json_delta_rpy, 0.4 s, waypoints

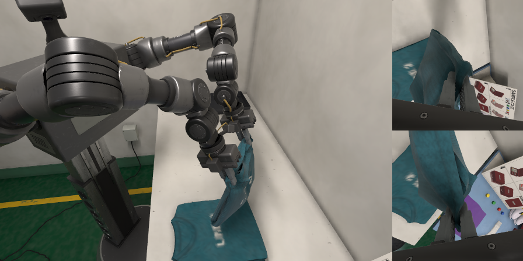R 601 17 380, 42 4 -91, 91 4 42, 10. L 595 205 381, 42 3 -91, 90 4 43, 9. Base. Camera 701 -368 875, -38 69 -61, 89 46 -3

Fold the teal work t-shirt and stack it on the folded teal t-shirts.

{"right": {"position": {"x": 49.5, "y": 3.9, "z": -3.5}, "rotation": {"roll": -0.3, "pitch": -4.9, "yaw": 9.6}, "grip": 0.05}, "left": {"position": {"x": 19.3, "y": 2.0, "z": -2.4}, "rotation": {"roll": 0.0, "pitch": -4.8, "yaw": 9.6}, "grip": 0.05}}
